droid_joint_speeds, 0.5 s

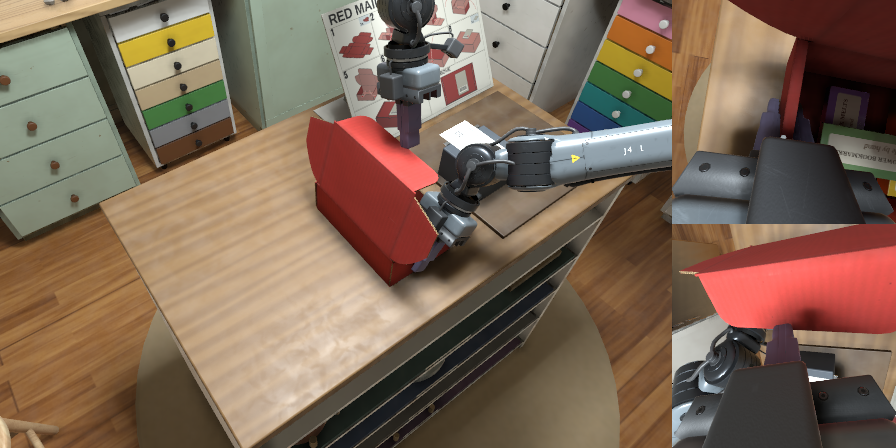R joints 78 19 -94 92 -60 -12 156, 490 40 217, 13 35 -93, 6 -94 -35, 0. L joints 30 31 -66 84 -14 -53 81, 540 145 28, 55 0 -83, 0 -100 0, 13. Torso joints 775. Base. Camera 972 489 787, -37 -51 -78, -81 59 0

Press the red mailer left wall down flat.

[-0.08, -0.06, -0.14, -0.24, 0.32, -0.16, -0.29, 1.00, 0.00, 0.00, 0.01, -0.01, -0.02, 0.02, 0.01, 0.67, 0.001, 0.000, 0.000, 0.000]
